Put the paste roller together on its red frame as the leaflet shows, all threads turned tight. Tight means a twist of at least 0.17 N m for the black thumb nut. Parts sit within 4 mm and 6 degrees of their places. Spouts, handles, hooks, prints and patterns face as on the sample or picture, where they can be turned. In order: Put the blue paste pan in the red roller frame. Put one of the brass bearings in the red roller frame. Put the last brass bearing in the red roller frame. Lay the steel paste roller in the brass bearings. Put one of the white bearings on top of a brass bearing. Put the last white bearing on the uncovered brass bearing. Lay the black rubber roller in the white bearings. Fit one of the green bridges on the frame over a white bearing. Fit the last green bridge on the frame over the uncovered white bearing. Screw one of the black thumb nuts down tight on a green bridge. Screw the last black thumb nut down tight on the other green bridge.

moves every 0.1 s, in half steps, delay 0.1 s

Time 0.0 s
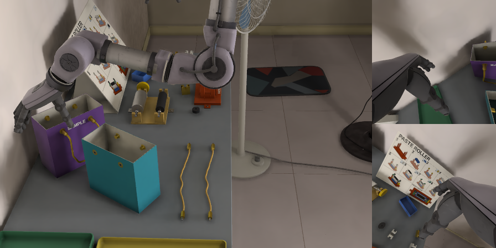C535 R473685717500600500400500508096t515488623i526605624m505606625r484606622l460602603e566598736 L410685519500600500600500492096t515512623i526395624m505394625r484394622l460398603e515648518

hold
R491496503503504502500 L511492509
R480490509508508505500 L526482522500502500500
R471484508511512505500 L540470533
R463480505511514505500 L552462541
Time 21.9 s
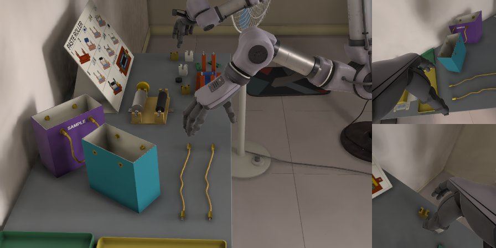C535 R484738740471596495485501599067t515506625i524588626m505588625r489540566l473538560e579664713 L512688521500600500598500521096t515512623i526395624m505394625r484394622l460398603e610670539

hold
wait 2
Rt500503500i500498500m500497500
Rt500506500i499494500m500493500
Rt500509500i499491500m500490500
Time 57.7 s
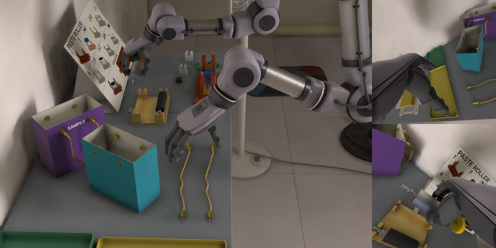C535 R452721646500600501400500506036t515522624i523573625m505573625r488543556l472540550e557675649 L502688496500600500598500521096t515512623i526395624m505394625r484394622l460398603e600670514

B462488499
B456485499
B459486499
B470490499
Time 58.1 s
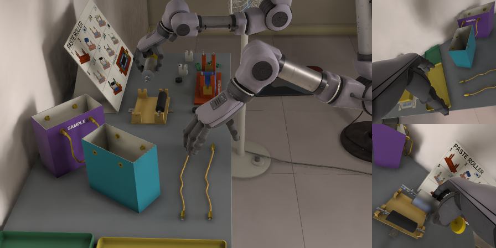C535 R466721654500600501400500507036t515522624i523573625m505573625r488543556l472540550e570675657 L515688504500600500598500521096t515512623i526395624m505394625r484394622l460398603e612670522

B485495499
hold
hold
R496498498
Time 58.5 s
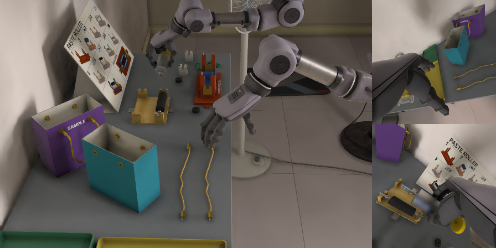C535 R474721659500600501400500507036t515522624i523573625m505573625r488543556l472540550e578675661 L522688509500600500598500521096t515512623i526395624m505394625r484394622l460398603e620670526

hold
hold
hold
R518498508
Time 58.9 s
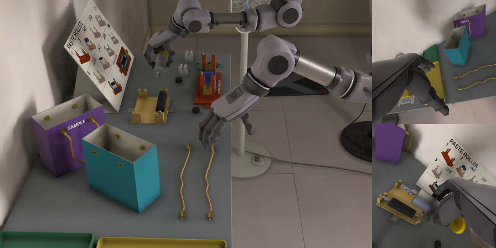C535 R472721659500600501400500507036t515522624i523573625m505573625r488543556l472540550e578675661 L522688508500600500598500521096t515512623i526395624m505394625r484394622l460398603e619670526

R537496518
R559498531
R572498538
R583496544
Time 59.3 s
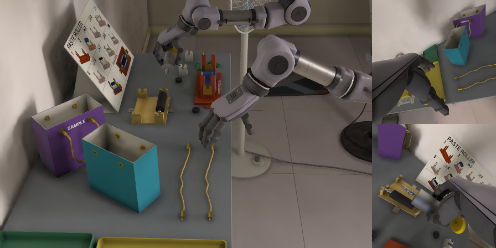C535 R482720663500600501400500507036t515522624i523573625m505573625r488543556l472540550e585675665 L522688508500600500598500521096t515512623i526395624m505394625r484394622l460398603e619670526

R586496545500498500500
R586496545
R583500544
R574514539
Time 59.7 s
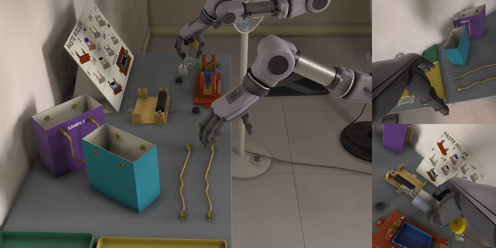C535 R501719673500600501400500506036t515522624i523573625m505573625r488543556l472540550e604670679 L522688508500600500598500521096t515512623i526395624m505394625r484394622l460398603e619670526

R563532533
R547548523
R529560515
R512562505
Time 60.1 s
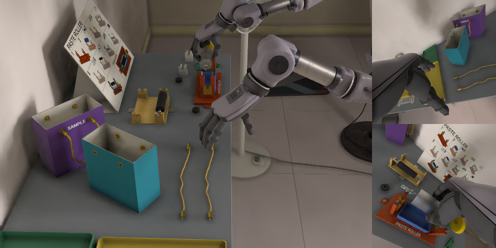C535 R513728680500600501400500506036t515522624i523573625m505573625r488543556l472540550e616663688 L522688508500600500598500521096t515512623i526395624m505394625r484394622l460398603e619670526

R504556502
R498542501
R500528500
R500512500
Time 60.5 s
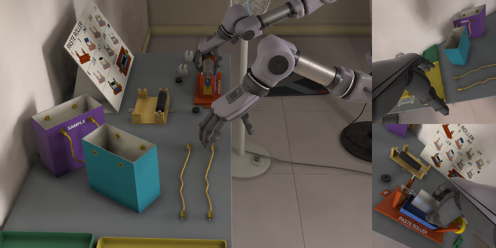C535 R514739680500600501400500506036t515522624i523573625m505573625r488543556l472540550e615664685 L522688508500600500598500521096t515512623i526395624m505394625r484394622l460398603e619670526

R500504500
R498500501
hold
Rt505534489i498481495
hold
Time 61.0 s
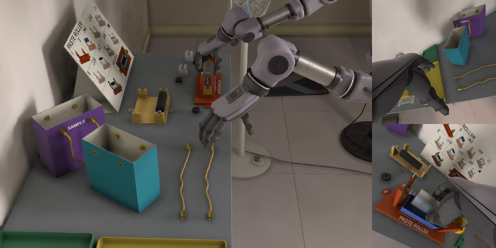C535 R514740680500600501400500506036t515522624i523573625m505573625r488543556l472540550e615665684 L522688508500600500598500521096t515512623i526395624m505394625r484394622l460398603e619670526

hold
hold
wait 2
R499498498
hold
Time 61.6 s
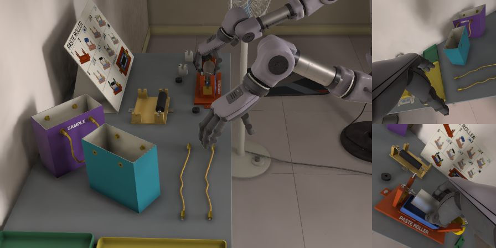C535 R514740680500600501400500506036t516521625i523572625m505572625r488543556l472540550e615665684 L522688508500600500598500521096t515512623i526395624m505394625r484394622l460398603e619670526

hold
hold
R499506498503498500500
R497512500507496499500
R499514498504496499500
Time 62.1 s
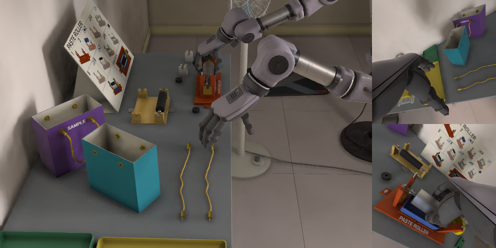C535 R514741680500600503400500505036t516521625i523572625m505572625r488543556l472540550e614665683 L522688508500600500598500521096t515512623i526395624m505394625r484394622l460398603e619670526

R500514500
R500514500
R500514500
R500508500
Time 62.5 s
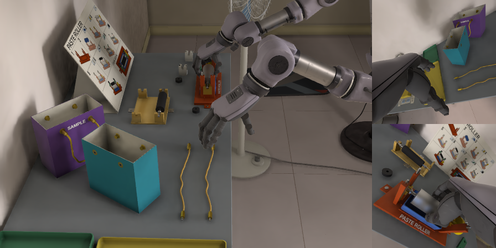C535 R514744680500600504400500504036t516521625i523572625m505572625r488543556l472540550e613666682 L522688508500600500598500521096t515512623i526395624m505394625r484394622l460398603e619670526

hold
Rt503535488
hold
Rt502527492i499486496m500487496
Rt501509498i500495499m500496499
Rt501500500i500501500m500501500
Rt500499500
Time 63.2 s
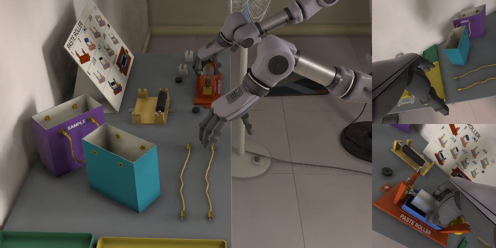C535 R514745680500600504400500504037t515521624i523572625m505572625r488543556l472540550e613666682 L522688508500600500598500521096t515512623i526395624m505394625r484394622l460398603e619670526

Ri500501500m500501500
Rt500500499i500501500
Rt500498500i500503500m500503500
Rt500493500i501506500m500507500r500499503l500499503
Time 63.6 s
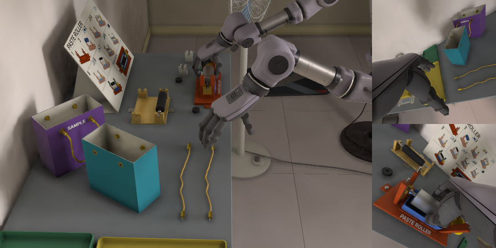C535 R514745680500600504400500504041t516519624i523574625m505574625r488543556l472540550e613666682 L522688508500600500598500521096t515512623i526395624m505394625r484394622l460398603e619670526

Rm500507500r500498506l501498505
Rt500497500i500503500m500503500r500497507l501498506
Rr500499506l500499505
Rt499501500m500499500r500500504l500499504
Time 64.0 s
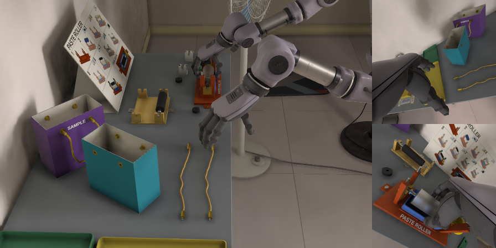C535 R514745680500600504400500504053t516513624i523580625m505581625r489540561l473538555e613666682 L522688508500600500598500521096t515512623i526395624m505394625r484394622l460398603e619670526

Rm500499500
hold
Rr500500501
R500498500
R500478500
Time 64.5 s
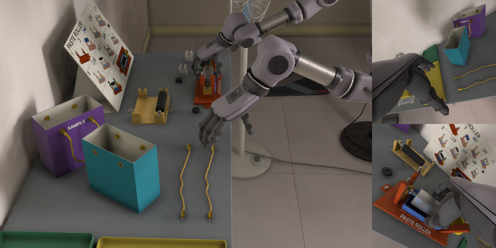C535 R514745680500600504400500504051t515513624i523580625m505580625r489540566l473537559e613666682 L522688508500600500598500521096t515512623i526395624m505394625r484394622l460398603e619670526

R500452500
R500424500
R498408501
R496418511500506500500
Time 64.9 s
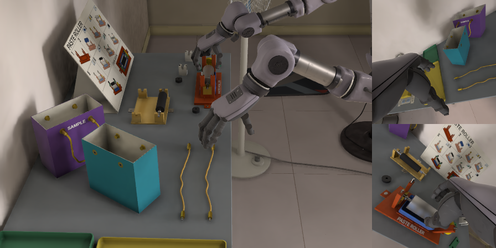C535 R514732680500600504400500504051t515513624i523580625m505580625r489540566l473537559e616664685 L522688508500600500598500521096t515512623i526395624m505394625r484394622l460398603e619670526

R494442521500514500500
R492468531500522500500
R490488538500532500500
R488498542500536500500
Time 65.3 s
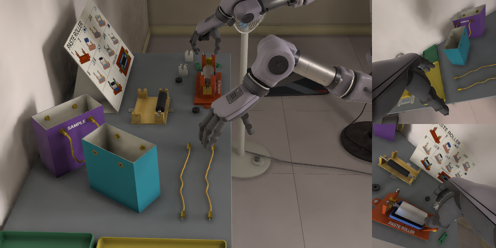C535 R512721685500600504401500517051t515513624i523580625m505580625r489540566l473537559e616661693 L522688508500600500598500521096t515512623i526395624m505394625r484394622l460398603e619670526

R488502545500536500500
R487504549500536500500
R487504549500536500500
R488502547501538502500
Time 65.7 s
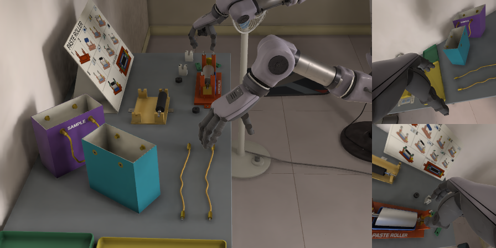C535 R510722695501600502410500543051t515513624i523580625m505580625r489540566l473537559e612661697 L522688508500600500598500521096t515512623i526395624m505394625r484394622l460398603e619670526

R488502545501538502500
R487502546500536500500
R488504547500536500500
R488504547500536500500
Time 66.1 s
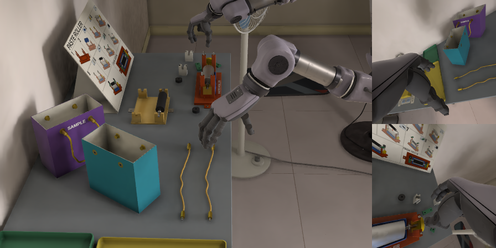C535 R507722705501600502425500566051t515513624i523580625m505580625r489540566l473537559e606661701 L522688508500600500598500521096t515512623i526395624m505394625r484394622l460398603e619670526

R488508545500536500500
R488510545500536500500
R490512543500538500500
R488516542501538502500
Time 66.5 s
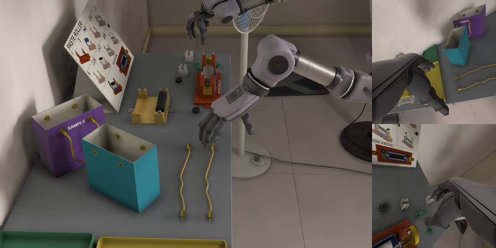C535 R505724715502600501447500585051t515513624i523580625m505580625r489540566l473537559e599661703 L522688508500600500598500521096t515512623i526395624m505394625r484394622l460398603e619670526

R488518542501536502500
R490520540500536500500
R488522542500536500500
R489526539501538502500
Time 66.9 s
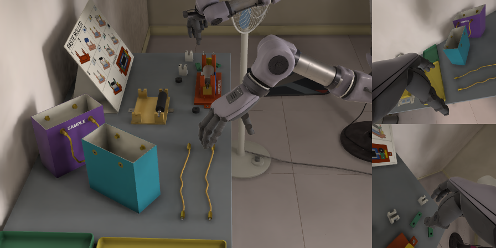C535 R502729724501600500472500596051t515513624i523580625m505580625r489540566l473537559e591663703 L522688508500600500598500521096t515512623i526395624m505394625r484394622l460398603e619670526

R490526538501536502500
R491528539500536500500
R490524538500534500500
R492518531501528502500
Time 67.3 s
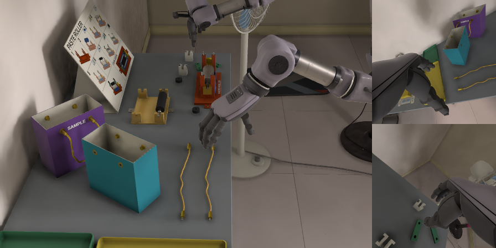C535 R500734733500600500499500600051t515514624i523580625m505580625r489540566l473537559e581665701 L522688508500600500598500521096t515512623i526395624m505394625r484394622l460398603e619670526

R494514521500522500500
R496508511502512499500
R498504504
hold
